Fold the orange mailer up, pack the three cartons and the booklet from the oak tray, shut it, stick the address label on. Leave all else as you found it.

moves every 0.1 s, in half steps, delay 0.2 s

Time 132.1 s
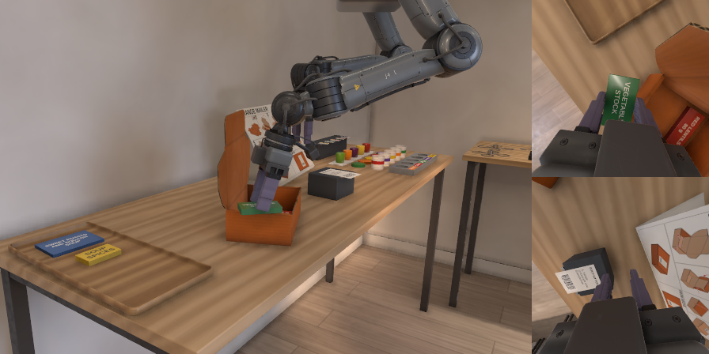C515 R532563600500600501425500566034e614495631 L498577478471596495483501599050e599492481

L516502606501520502500
L515502604500520500500
L515502604500520500500
L515502604500520500500
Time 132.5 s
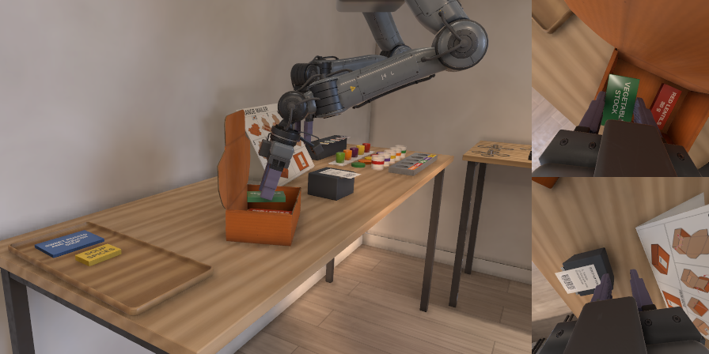C515 R532563600500600501425500566034e614495631 L502578501471596500499500600050e598492477

L516508599500520500500
L511528578502516499500
L505550555502510499500
L499560530
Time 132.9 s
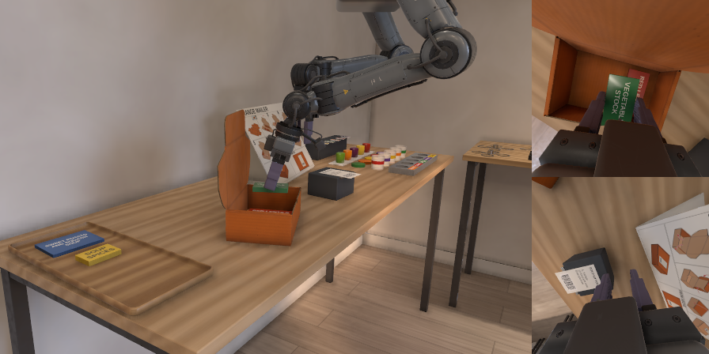C515 R532563600500600501425499566034e614495631 L505579523471596504514500599050e591496478

L497558510500502500500
L497550500
L496540498
L499530498
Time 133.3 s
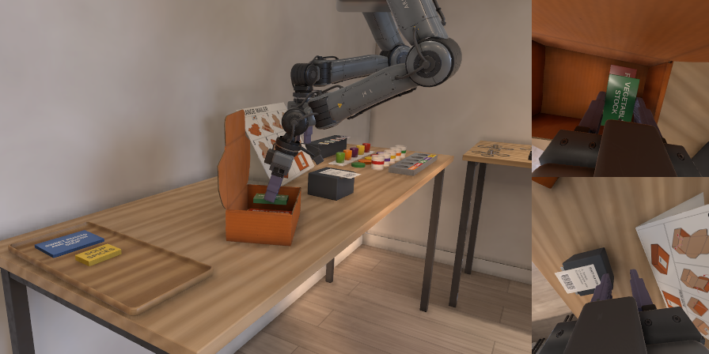C515 R532563600500600501425499566034e614495631 L505592528472596505518500598050e587499483

L500522500500500500515
L500512500
hold
L500506500
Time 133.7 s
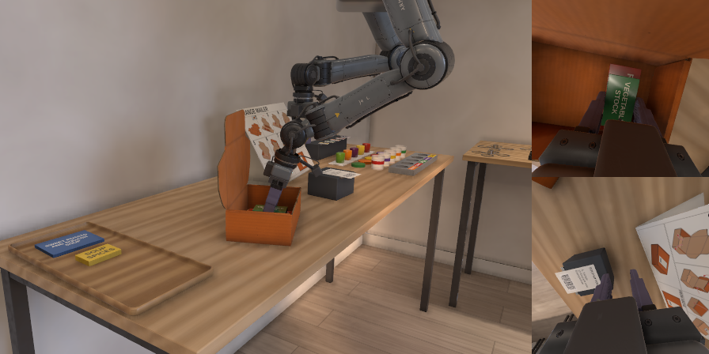C515 R532563600500600501425500566034e614495631 L505598528471596505518500598054e586500484

hold
hold
hold
L500472500
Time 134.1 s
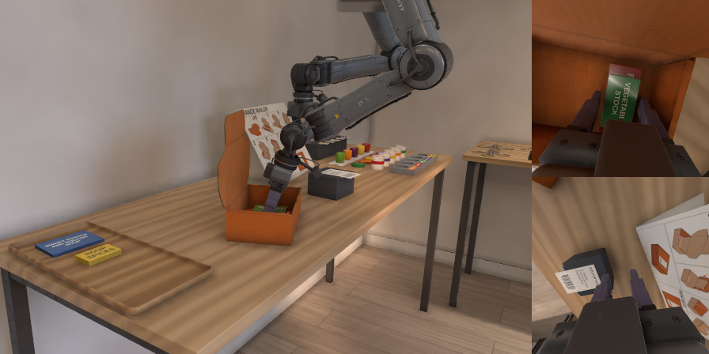C515 R532563600500600501425500566034e614495631 L505598528471596505518500598065e586500484

L500442500
L500418497
L500410490500500500529
L499430457
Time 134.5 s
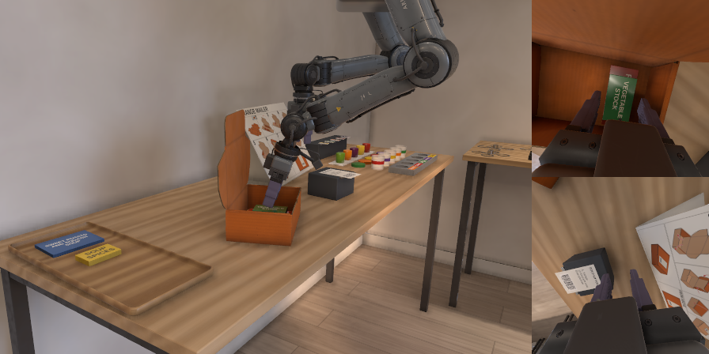C515 R532563600500600501425500566034e614495631 L505585528471596505518500598065e589498481

L498458421
L497480399
L495494393
L497498392
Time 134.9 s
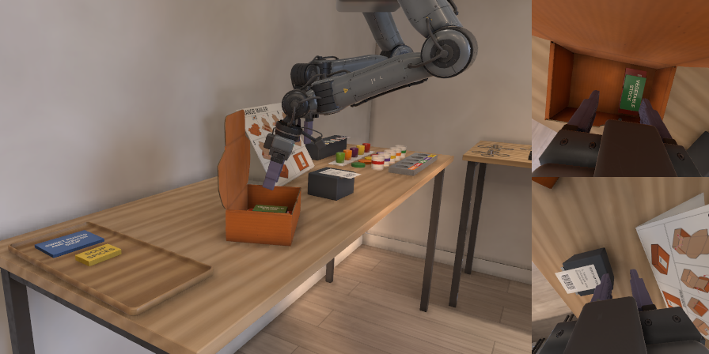C515 R532563600500600501425500566034e614495631 L504576510471596505518500598092e596492474

L499498391
L497500392
L496500395500498500500
L495500410500486500500
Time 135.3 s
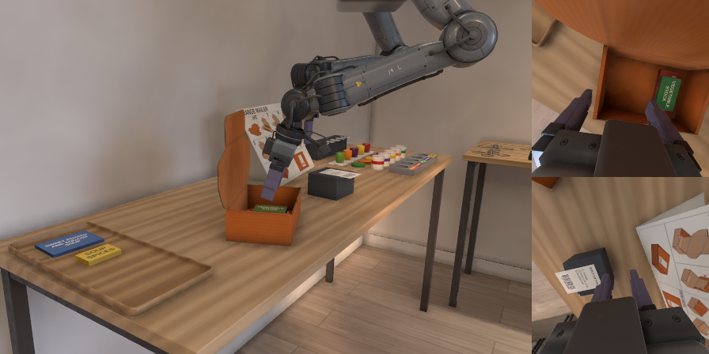C515 R532563600500600501425500566034e614495631 L504576487471596505517500599094e601488473

L495500427500472500500
L494500436500466500500
L495502435498464501500
L496502432498464501500
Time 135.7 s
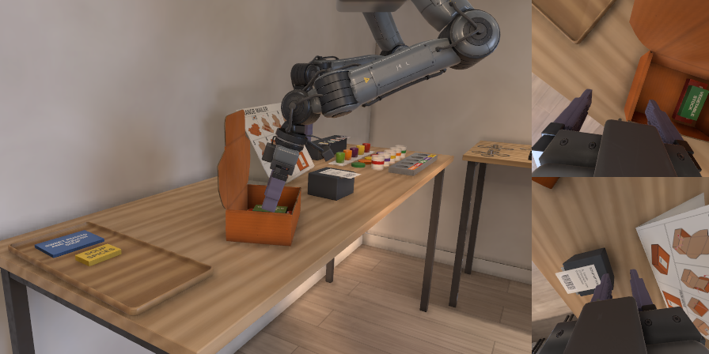C515 R532563600500600501425500566034e614495631 L503576472471596500500500600094e601489474

L495500435498464501500
L493500434498464501500
L495502435500462500500
L495500435500464500500
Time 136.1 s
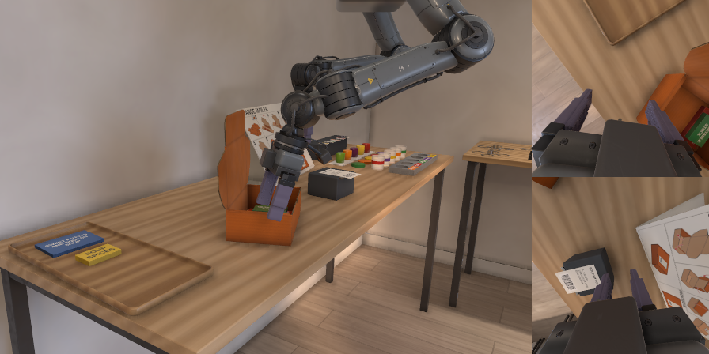C515 R532563600500600501425500566034e614495631 L502576457471595491473501596094e599491477

L495500435497464500500
L493502434498464501500
L495502435500464500500
L495500435500464500500
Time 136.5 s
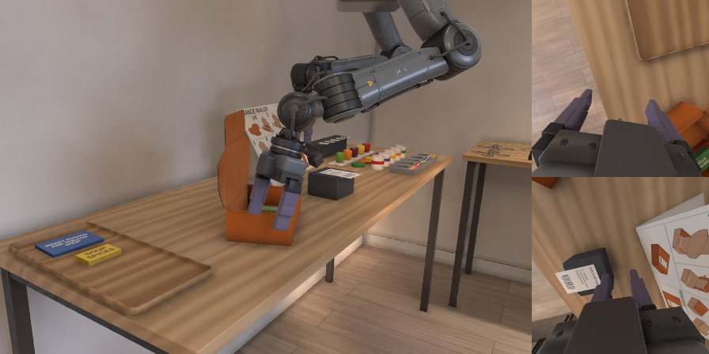C515 R532563600500600501425500566034e614495631 L501577443474595483447501585094e594495479

L495500435498464501500
L495500435498464501500
L495500435497464500500
L495500435497464500500
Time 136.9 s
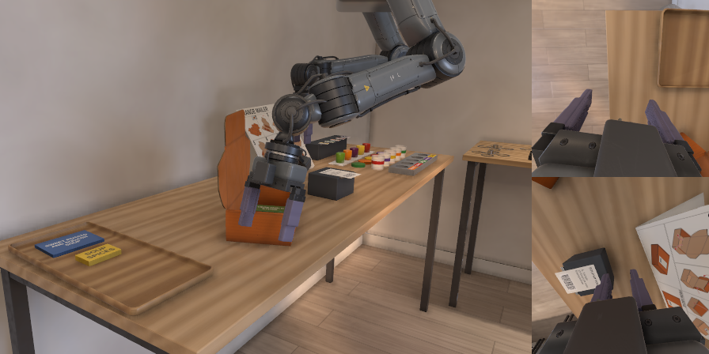C515 R532563600500600501425499566034e614495631 L500577428480595477426500567094e587499480

L498500435500464500500
L497502436500464500500
L497502436498464501500
L497500436498464501500
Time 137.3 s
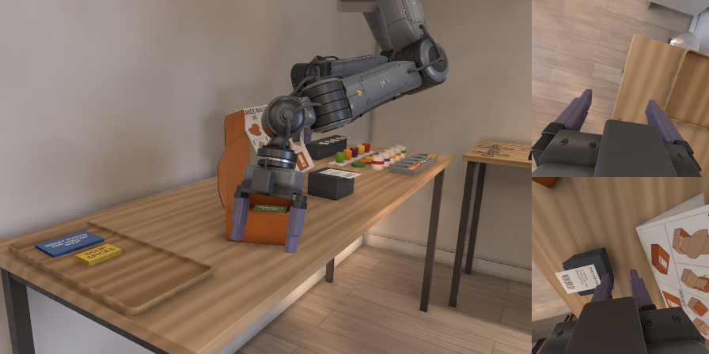C515 R532563600500600501425499566034e614495631 L499577414487595472410501544094e578503478

L497500436498464501500
L495500435498464501500
L498500435500464500500
L497500436500464500500
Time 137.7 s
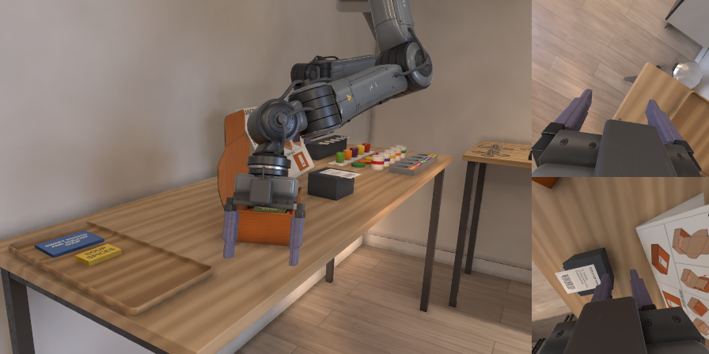C515 R532563600500600501425500566034e614495631 L498578398496595468401500514094e568504473

L496500439497464500500
L497500441497466500500
L499500450500470500500e463490462
L498500470500482500500
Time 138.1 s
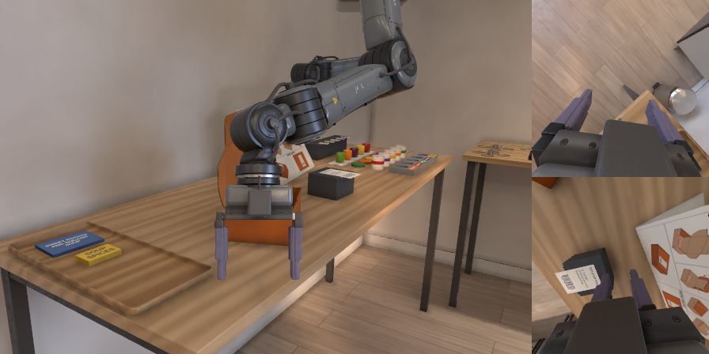C515 R532563600500600501425500566034e614495631 L497578386503595467400500490094e558503465

hold
hold
hold
hold
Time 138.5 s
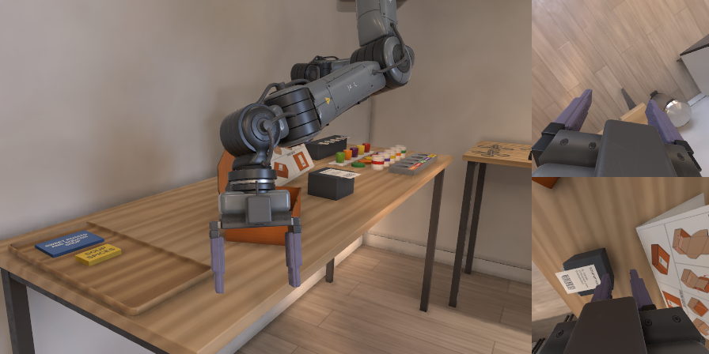C515 R532563600500600501425500566034e614495631 L497578382506595468402500482094e555502462

B500500494
B500500484
B500500473
B500500462
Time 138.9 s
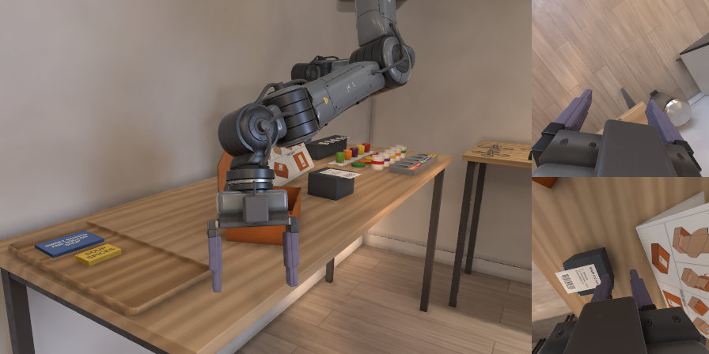C515 R533563601500600501426500568034e616495630 L494578384505595468401500485094e554502462

B500500452
B500500444
B500500436
B500500430
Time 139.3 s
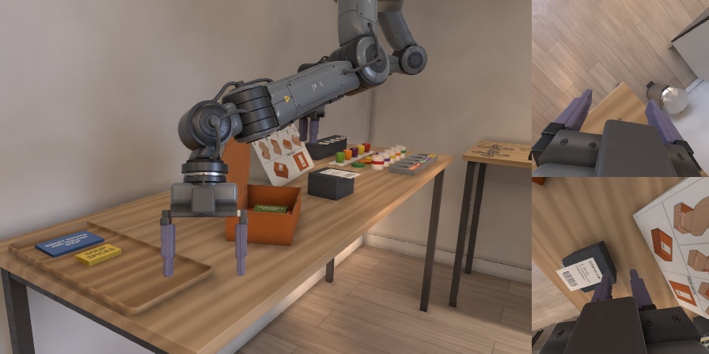C515 R540563606500600501436500577034e626495623 L471578396501595467400500499094e541502465

B500500426
B500500424
B500500423
B499500424
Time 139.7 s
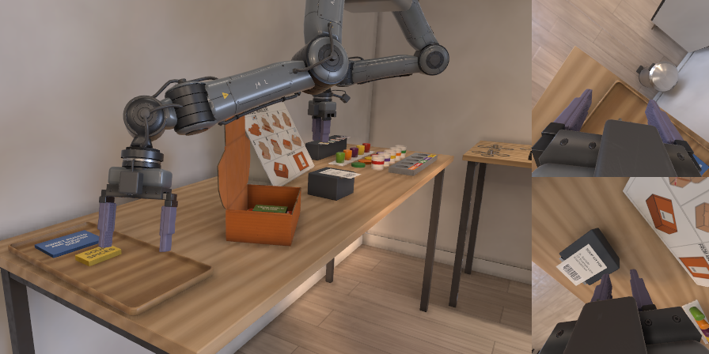C515 R553563611500600501455500589034e640495608 L438578422493594468402500521094e522502474

B499500426
B500500430
B501500436
B500500444
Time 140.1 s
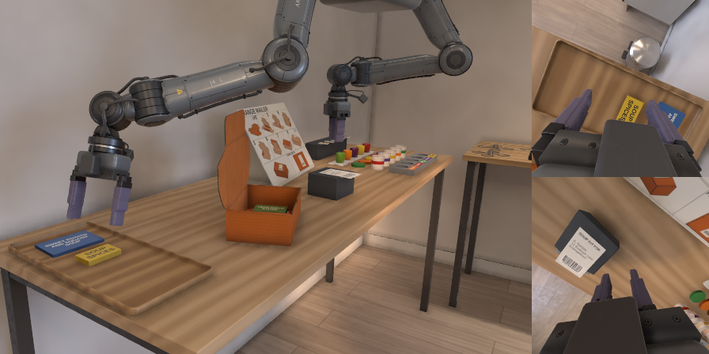C515 R567563613500600500479500598034e651495591 L409578459486594471411500545094e505502487

B500500452
B500500461
B500500471
B500499483
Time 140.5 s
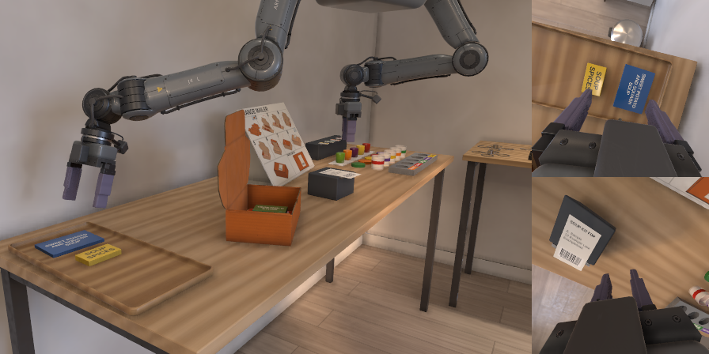C515 R575563613500600500492500600034e655495578 L399578480482594473417500556094e496502497

hold
hold
hold
hold
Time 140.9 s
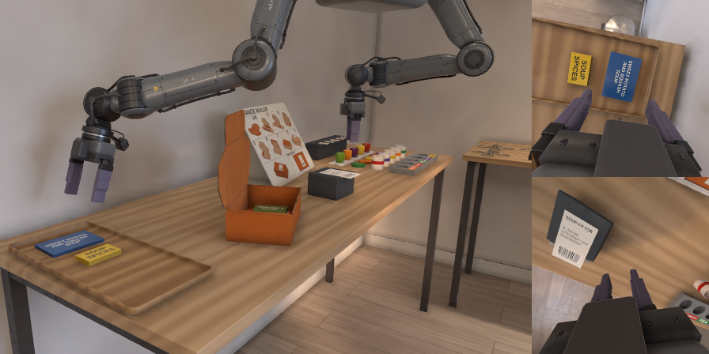C515 R577563613500600501495500600034e656495576 L397578486481594473419500558094e494502500

hold
L497520495500502500500
L492542489500504500500
L487556485500506500500
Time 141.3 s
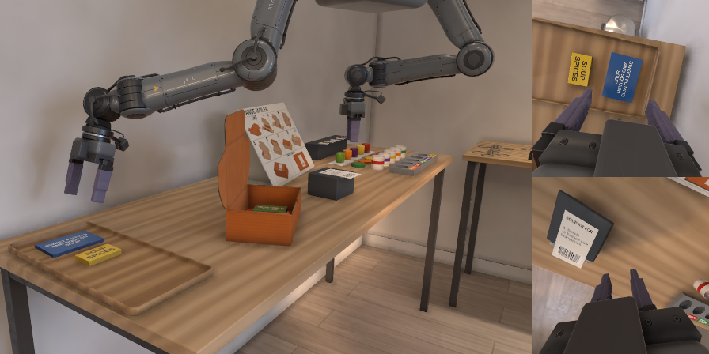C515 R577563613500600501495500600034e656495576 L396581485481595474419500559094e494502500

L486560483500506500500
L487556485500504500500
L489548488500504500500
L491540491
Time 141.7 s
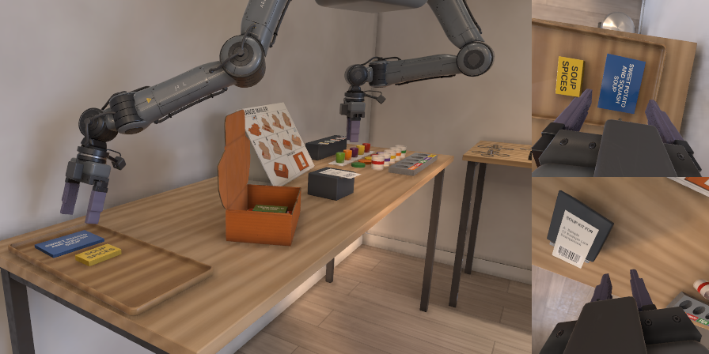C515 R577563613500600500495500600034e656495576 L394592482480595474421501562094e485500501

L494534492
L494528492
L495522493
L498512497
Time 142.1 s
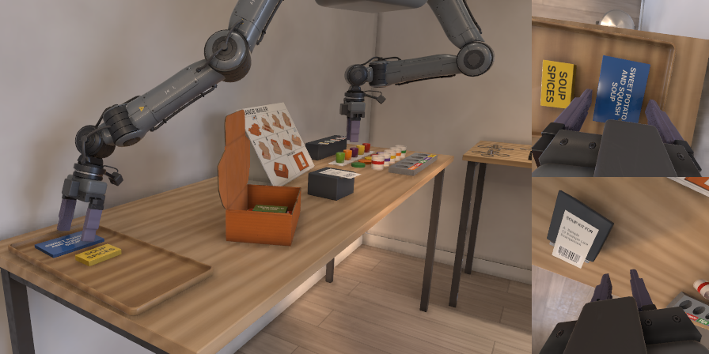C515 R577563613500600501495500600034e656495576 L392601480480595474422500563094e477497503

hold
hold
L500500500500500500486
hold
hold
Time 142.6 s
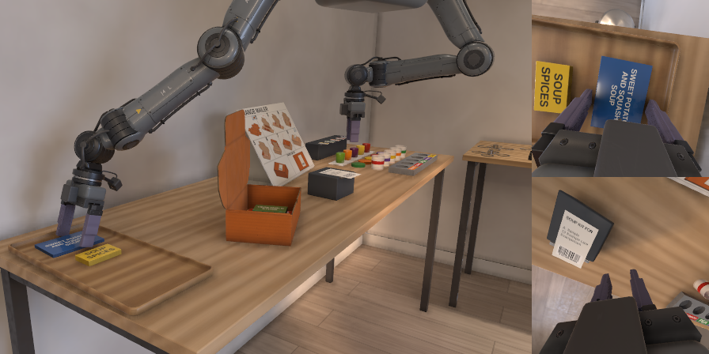C515 R577563613500600501495500600034e656495576 L392602480480595474422500563094e475496504

hold
hold
hold
hold
hold
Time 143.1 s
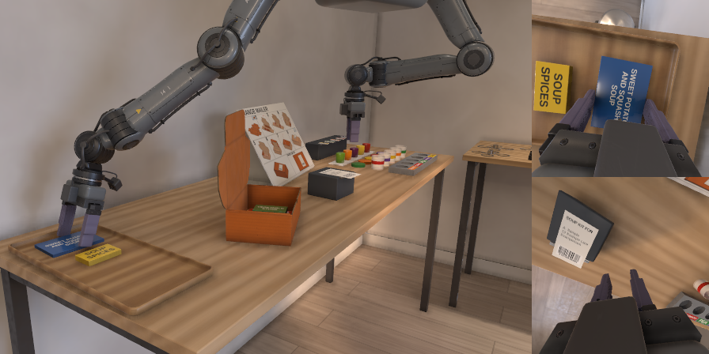C515 R577563613500600501495500600034e656495576 L392602480480595474422500563084e475496504

L500496500500500500495
L500476500
L499454498
L500444497
L500446500
L501468502
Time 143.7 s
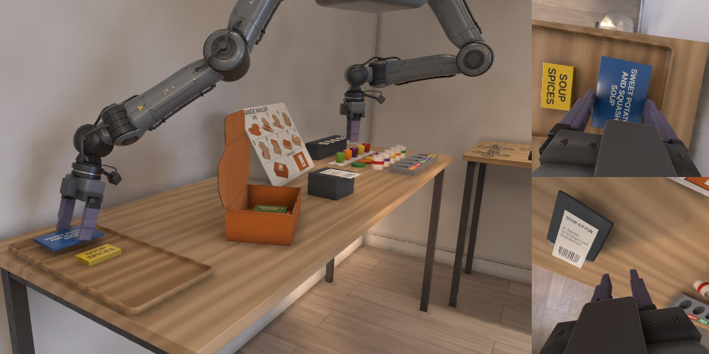C515 R577563613500600500495500600034e656495576 L392593479480595474422500563084e482498501

L500488500
hold
hold
B500500501
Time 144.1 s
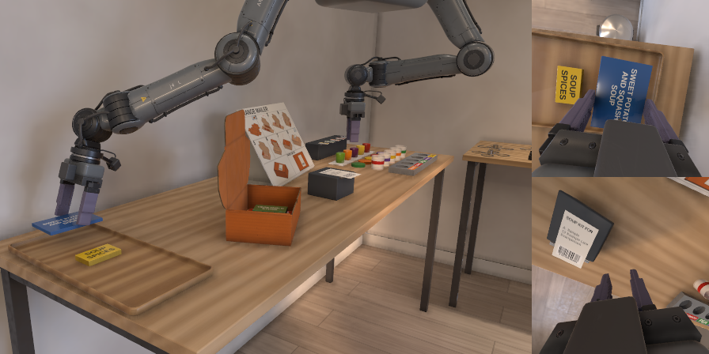C515 R577563613500600500495500600034e656495576 L392589479480595474422500563084e485499500

B500500507
B500500518
B500501531
B500501543
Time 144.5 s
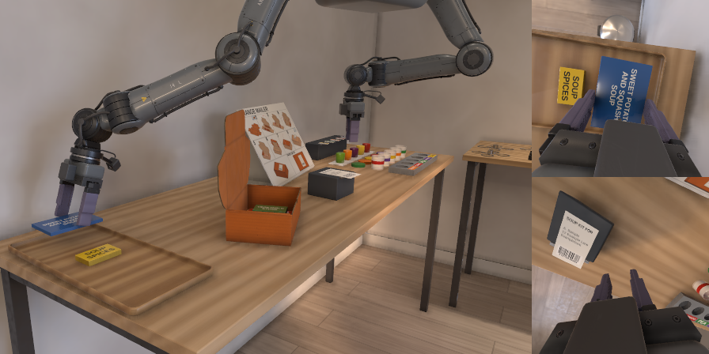C515 R575563613500600501491499600034e656495578 L395589473481595474420500560084e486499498

L499500498 B500501553
B501501561
B501501568
B500501573
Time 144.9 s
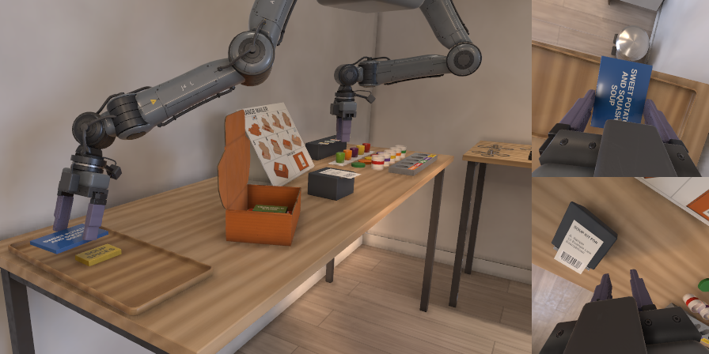C515 R566563613500600501477499597034e651495591 L408589448485595471412500548084e495499485

B500500575
B500500575
B500500573
B501500568
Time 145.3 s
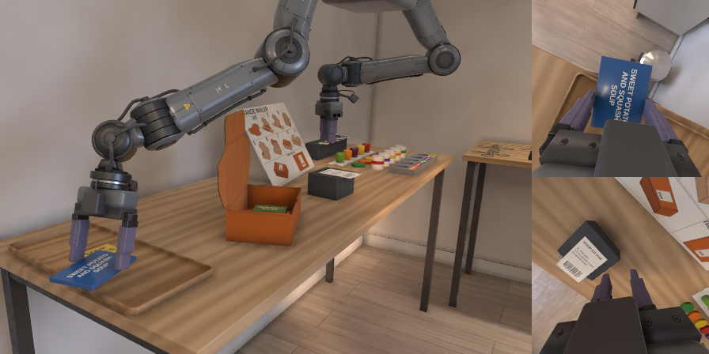C515 R551563610500600501453499588034e640495608 L439589411493595469403500524084e512499470

B501500561
B500500552
B500500542
B500500531
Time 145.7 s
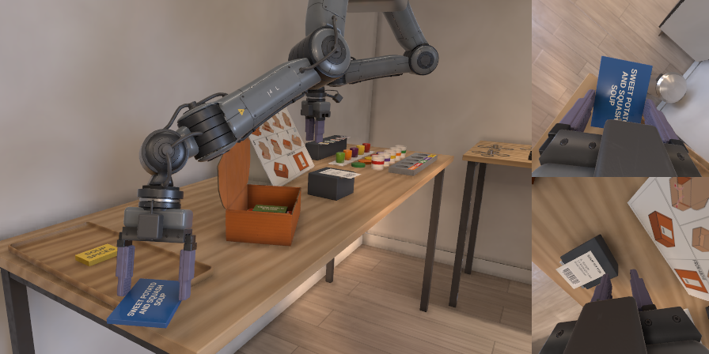C515 R541563607500600501439499579034e628495621 L464589392498595468400500508084e529499461

B500500518
hold
hold
hold
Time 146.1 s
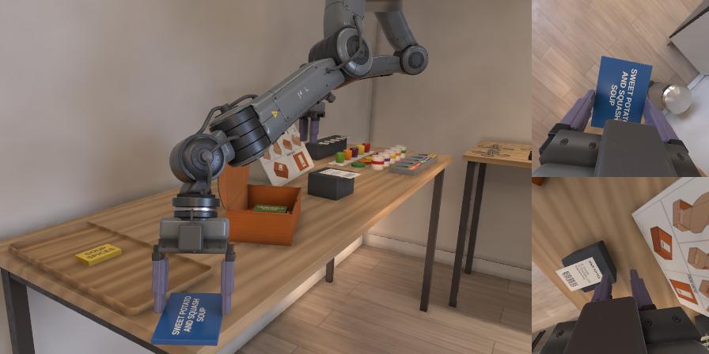C515 R538563605500600501434500575034e624495624 L474589385500595468400500502084e535499459

hold
hold
L500478507500512500500
L504456517500526500500
L514458537500534500500
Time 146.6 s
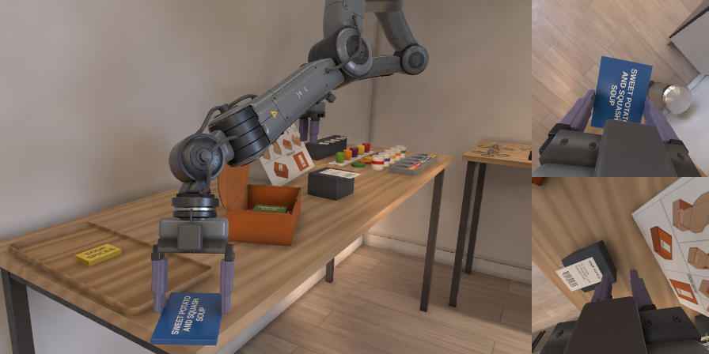C515 R538563605500600501435500576034e624495624 L474589386499595468400500503084e537500459

L522468558500534500500
L528482578500534500500
L533492585500536500500
L532496587502536499500
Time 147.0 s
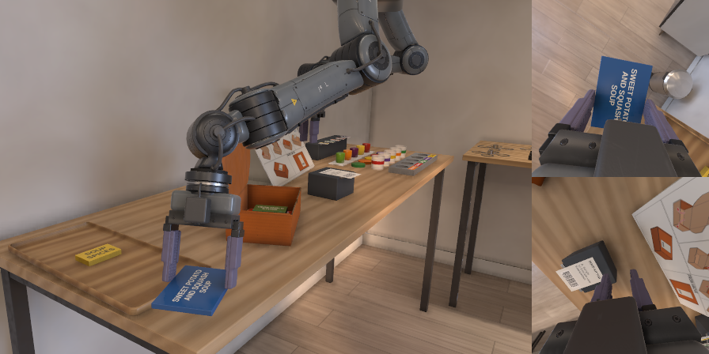C515 R538563605500600501434500576034e624495624 L477580396491594468404500527084e552503467

L531496586502536499500e571494535
L530496587500534500500
L531498586501534502500
L532498587501536502500
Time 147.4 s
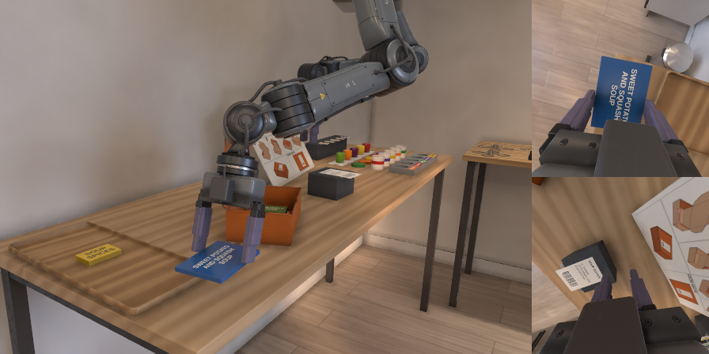C515 R538563605500600501434500576034e624495624 L484579415484595472415501552084e569502476

L532496587500536500500
L532496587502534499500
L531496586502534499500
L531496586500536500500
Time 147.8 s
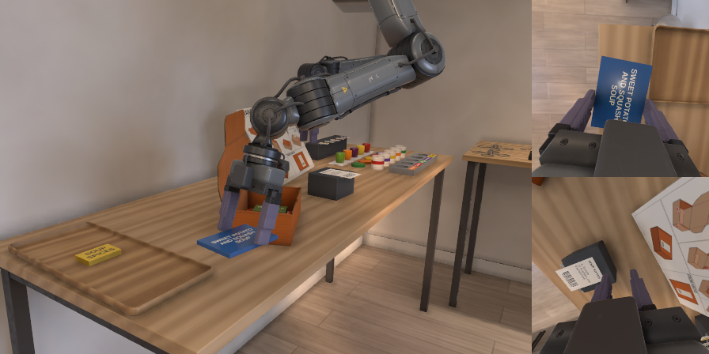C515 R538563605500600501434500576034e624495624 L492578434477595477432501573084e583497481

L532498587500536500500
L528498588501536502500
L524498589501534502500
L519498589500534500500
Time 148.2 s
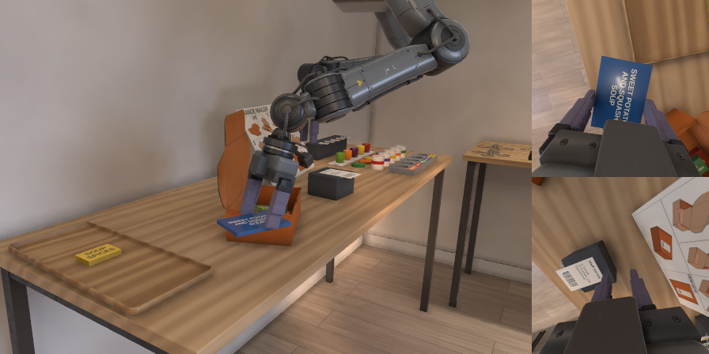C515 R538563605500600501434500576034e624495624 L499577453472595485454501589084e595489484

L516500592500536500500
L510502594500536500500e516482491
L507502593500534500500
L504502593502534499500
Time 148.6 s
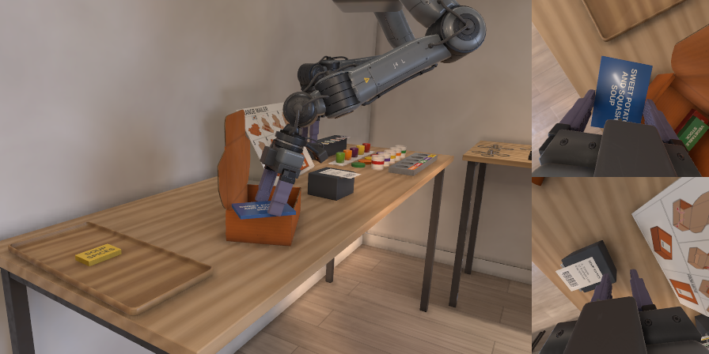C515 R538563605500600501434500576034e624495624 L503577476468595494482500598084e601484483

L503504594503536500500
L502510586501534502500
L502522575500530500500
L499546550500520500500
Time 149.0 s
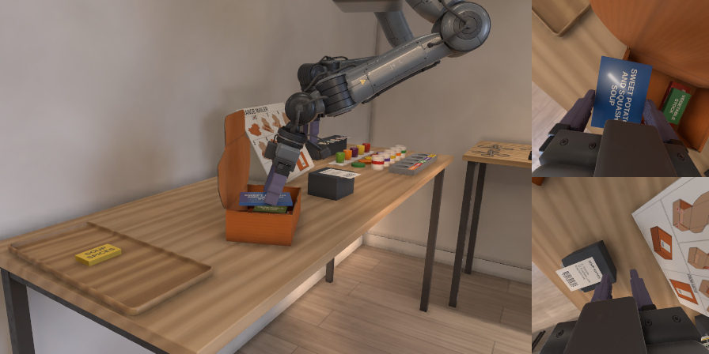C515 R538563605500600501434500576034e624495624 L503578494467595502506500600084e600483482

L494566526
L494568509
L495562503
L496550501
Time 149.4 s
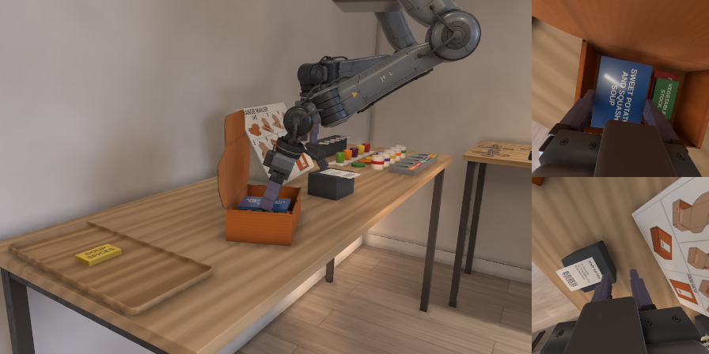C515 R538563605500600501434499576034e624495624 L503589503468594506518500598084e594489483

L497538500
L499530498
L500524500500500500510
L500512500
